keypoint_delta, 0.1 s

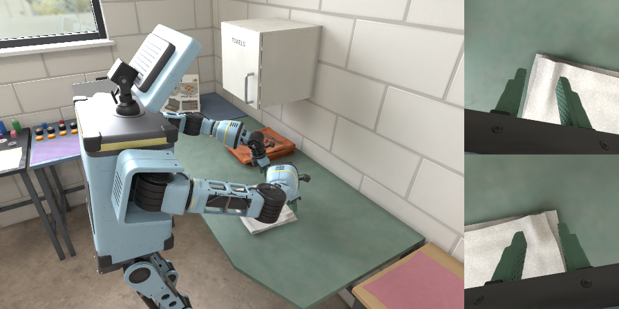R 249 878 994, 24 97 9, 38 -1 -93, 39. L 151 874 1235, 23 97 11, 38 1 -92, 37. Base. Camera 950, -1 52 85, 100 1 0

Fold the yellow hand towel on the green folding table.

R487468493512497504512496504 L486469496511496498508496507 B500500500
